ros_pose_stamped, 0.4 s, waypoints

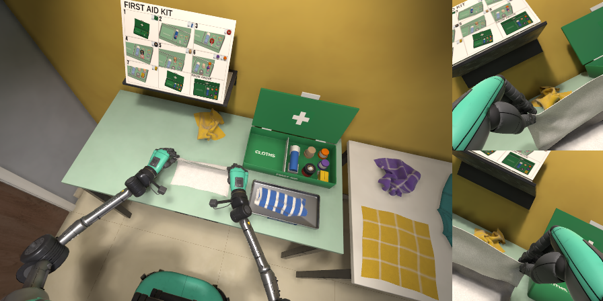R 676 -115 121, 58 31 -75, 78 5 62, 0, tips 15 43 124, 22 51 126, 4 49 126, -13 47 121, -28 49 109. L 676 129 122, 59 -30 -75, -78 5 -63, 0, tips 14 -40 125, 21 -50 126, 4 -48 126, -13 -47 122, -28 -49 109. Base. Camera 271 -148 1019, 48 7 -87, 23 -97 5
right_pose: {position: {x: 0.6757, y: -0.1152, z: 0.1210}, orientation: {x: 0.606, y: 0.713, z: 0.328, w: 0.130}}
right_gripper: {position: 0.0000}
right_thumb: {thumb_x: 0.0145, thumb_y: 0.0427, thumb_z: 0.1245}
right_index: {index_x: 0.0221, index_y: 0.0508, index_z: 0.1258}
right_middle: {middle_x: 0.0041, middle_y: 0.0486, middle_z: 0.1263}
right_ring: {ring_x: -0.0126, ring_y: 0.0471, ring_z: 0.1214}
right_little: {little_x: -0.0276, little_y: 0.0492, little_z: 0.1094}
left_pose: {position: {x: 0.6757, y: 0.1293, z: 0.1223}, orientation: {x: -0.607, y: 0.712, z: -0.327, w: 0.133}}
left_gripper: {position: 0.0000}
left_thumb: {thumb_x: 0.0138, thumb_y: -0.0405, thumb_z: 0.1250}
left_index: {index_x: 0.0209, index_y: -0.0502, index_z: 0.1256}
left_middle: {middle_x: 0.0036, middle_y: -0.0483, middle_z: 0.1265}
left_ring: {ring_x: -0.0128, ring_y: -0.0471, ring_z: 0.1217}
left_little: {little_x: -0.0280, little_y: -0.0492, little_z: 0.1094}
base: {forward: 0.0000, left: 0.0000, turn_left: 0.000}

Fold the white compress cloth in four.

right_pose: {position: {x: 0.6508, y: -0.1154, z: 0.0986}, orientation: {x: 0.602, y: 0.713, z: 0.333, w: 0.138}}
right_gripper: {position: 0.0001}
right_thumb: {thumb_x: 0.0160, thumb_y: 0.0556, thumb_z: 0.1198}
right_index: {index_x: 0.0204, index_y: 0.0405, index_z: 0.1220}
right_middle: {middle_x: 0.0044, middle_y: 0.0429, middle_z: 0.1238}
right_ring: {ring_x: -0.0126, ring_y: 0.0473, ring_z: 0.1211}
right_little: {little_x: -0.0277, little_y: 0.0494, little_z: 0.1093}
left_pose: {position: {x: 0.6506, y: 0.1296, z: 0.0991}, orientation: {x: -0.603, y: 0.709, z: -0.336, w: 0.143}}
left_thumb: {thumb_x: 0.0158, thumb_y: -0.0555, thumb_z: 0.1200}
left_index: {index_x: 0.0206, index_y: -0.0406, index_z: 0.1217}
left_middle: {middle_x: 0.0043, middle_y: -0.0435, middle_z: 0.1236}
left_ring: {ring_x: -0.0127, ring_y: -0.0476, ring_z: 0.1217}
left_little: {little_x: -0.0279, little_y: -0.0491, little_z: 0.1094}
